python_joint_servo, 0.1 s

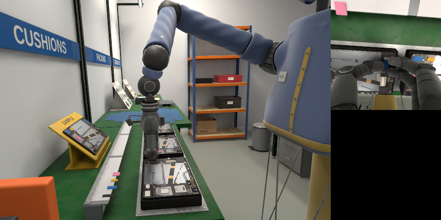R joints 117 10 -126 107 -53 17 -87, 697 45 851, 0 0 -100, 1 -100 0, 7, tips 0 -16 158, 15 14 160, -15 14 161. Torso joints 601. Base. Camera 692 769 1163, -7 -98 -18, -100 7 -3
arm.servo_j([2.045, 0.175, -2.205, 1.870, -0.927, 0.293, -1.511])
arm.gripper.move(0.007)
arm.move_thumb(0.000, -0.016, 0.158)
arm.move_index(0.015, 0.014, 0.160)
arm.move_middle(-0.015, 0.014, 0.161)
torso.move(0.601)
base.move(0.000, 0.000, 0.000)

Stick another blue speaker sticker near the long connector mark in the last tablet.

arm.servo_j([2.033, 0.174, -2.211, 1.865, -0.924, 0.280, -1.515])
arm.gripper.move(0.004)
arm.move_thumb(0.000, -0.014, 0.157)
arm.move_index(0.015, 0.013, 0.159)
arm.move_middle(-0.015, 0.012, 0.160)
base.move(0.000, 0.000, 0.001)
